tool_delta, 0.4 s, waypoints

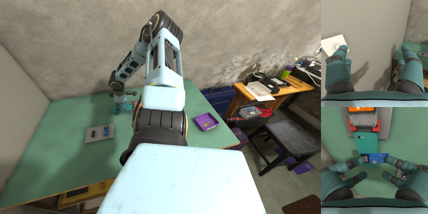R -235 531 549, -16 96 24, 15 27 -95, 40, tips 19 -27 112, 19 29 113, -19 24 110, -19 -24 110. L -358 177 -421, -79 7 61, 61 12 78, 112, tips 19 66 131, 19 -66 131, -19 -66 131, -19 66 131. Base. Head -85 45. Camera 615, 0 71 71, 100 0 0

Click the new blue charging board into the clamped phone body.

R567466542474513502485t500502499i500496498m500500501r500499501 L501501500500500500500 B500500500
